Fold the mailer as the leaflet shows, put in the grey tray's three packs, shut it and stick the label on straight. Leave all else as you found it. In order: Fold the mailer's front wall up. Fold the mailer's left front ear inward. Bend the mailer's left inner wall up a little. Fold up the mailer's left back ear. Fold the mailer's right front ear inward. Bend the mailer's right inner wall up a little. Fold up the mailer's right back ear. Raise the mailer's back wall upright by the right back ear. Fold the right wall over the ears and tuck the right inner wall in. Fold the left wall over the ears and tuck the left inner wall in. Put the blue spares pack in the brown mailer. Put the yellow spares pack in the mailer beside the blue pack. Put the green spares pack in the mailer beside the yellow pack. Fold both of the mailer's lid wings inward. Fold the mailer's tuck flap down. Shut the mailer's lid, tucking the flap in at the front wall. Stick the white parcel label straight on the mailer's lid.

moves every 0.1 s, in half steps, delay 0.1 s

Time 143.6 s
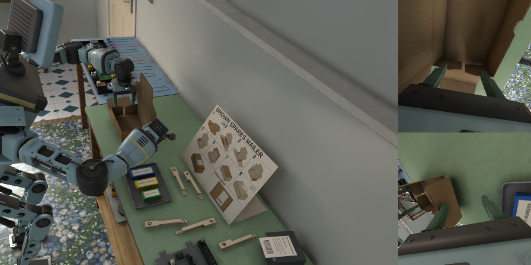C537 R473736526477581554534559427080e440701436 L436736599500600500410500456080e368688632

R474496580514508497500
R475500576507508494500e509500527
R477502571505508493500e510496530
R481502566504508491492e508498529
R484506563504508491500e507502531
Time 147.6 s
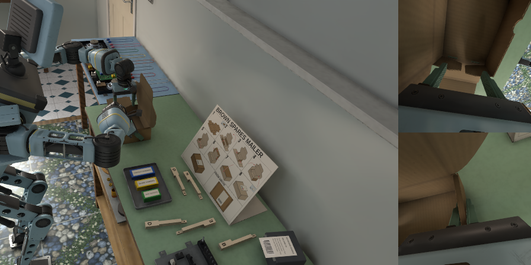C537 R467749552555580525541500409009e446694463 L436736598500600499410500456080e368688631

R492534505
R492538505
hold
hold
hold
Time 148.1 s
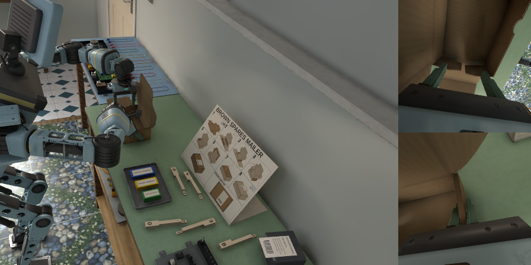C537 R467749552555580525541500409009e446694463 L436736598500600499410500456080e368688631

L495496507499498502495
L493468512499494504480
L492460527495468502500e480476518
L487474540489442500480
R495536502 L482490551487430499500
L481496555487428501484
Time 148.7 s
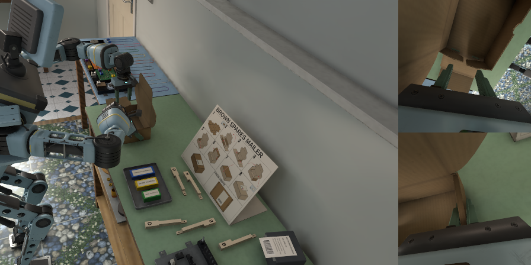C537 R466749552555580525542500409009e446695463 L433730603499600496422497438046e364685635

L481500555487426501500
L481500555489426502486e456502537
L480502557489428502500e450500536
L480504557486428503491e453504533
L479510560483428506500e452510531
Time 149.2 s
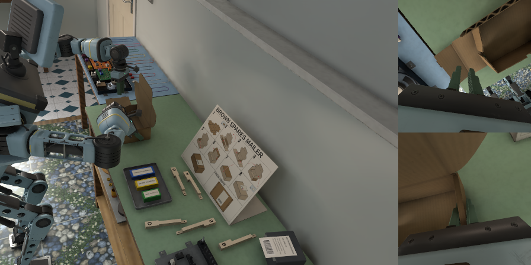C537 R466749552555580525542500409009e446694463 L428729617506599486478487403018e352687646

L476514563482430508493
L478514562484436509500
L480516552486446508500
L490510531492468505500
hold
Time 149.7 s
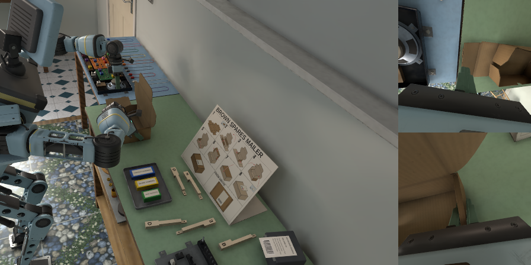C537 R466749552555580526542500409009e446694463 L421732633512596476538474411000e340690653

L504502501
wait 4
L503502503
hold
hold
hold
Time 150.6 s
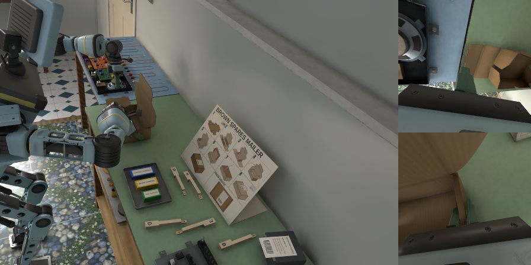C537 R466749552555580526542500409009e446694463 L421732634512596476542473413000e339690653

L497540501496498499500
L496576500493498497500
L496586499491498496500e483536506
L502566494491498495510
L507542488490500494507
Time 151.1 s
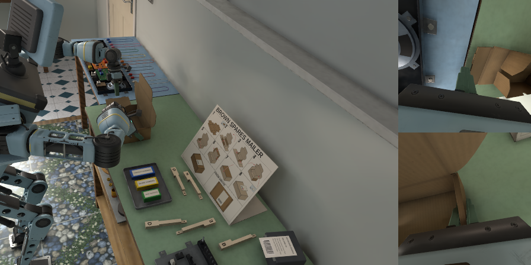C537 R466749552555580526542500409009e446694463 L420746633514595471543468415000e336696654

L508518486489500496512
L509498487489500496500
L509484488490500494537
L508464490486500492500
L510448485482500491540
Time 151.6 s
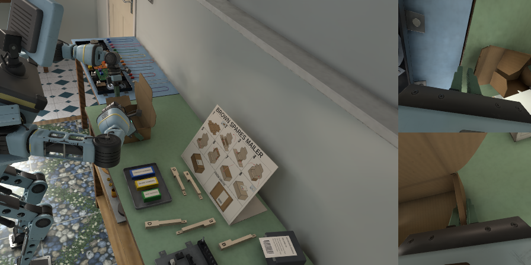C537 R466749552555580526542500409009e446694463 L421746630520590462541457419019e335699654

L517446472476498489537
L526458461475498486540
L534474445479496483500e505508498
L542484430485494483500e513508494
L544494429494494487500e523508490
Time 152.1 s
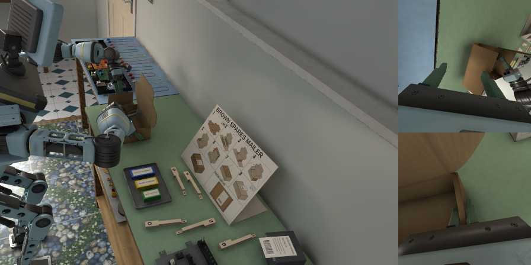C537 R466749552555580526542500409009e446694463 L427735619532578447535438430080e334700654

L543502433499492491500e528504487
L541504439503492493500e528500487
L538502446504492491492e528498487
L537502448504492491500
L535506453507490492487
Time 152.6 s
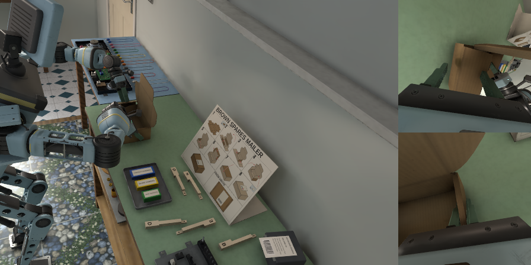C537 R466749552555580525542500409009e446694463 L438734602542575450534435432072e341701651

L528518466522492500500
L520528482538494508500
L513536494546496513500
L509538499547498518500
L504544500550498521500e558464456
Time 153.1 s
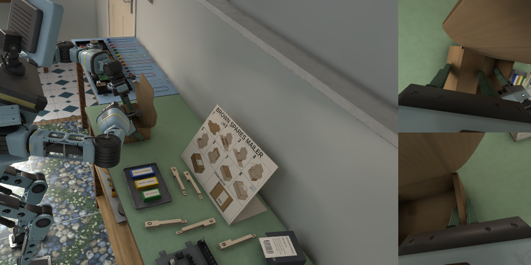C537 R466749552555580525542500409009e446694463 L443740596540588475540459418064e352696646

L500546504549498523491e561466448
L498546510542500520500
L497542514532500517490
L494530521520500510486
L492516527506500502490
